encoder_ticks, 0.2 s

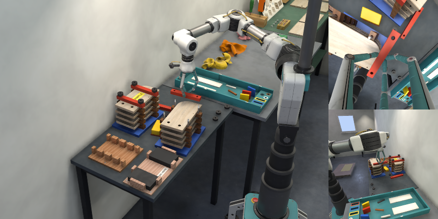R joints 105 44 -103 95 -81 86 -26, 530 -163 199, 0 0 -100, -25 -97 0, 17, tips 0 -22 198, 6 9 196, -6 9 196. Torso joints 362. Base. Camera 227 1748 1437, 18 -80 -57, -98 -22 0
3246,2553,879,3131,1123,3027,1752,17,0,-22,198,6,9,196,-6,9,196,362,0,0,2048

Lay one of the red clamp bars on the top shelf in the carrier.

3261,2518,894,3168,1140,3037,1819,2,0,-3,192,-5,-2,190,4,-3,190,362,0,0,2048
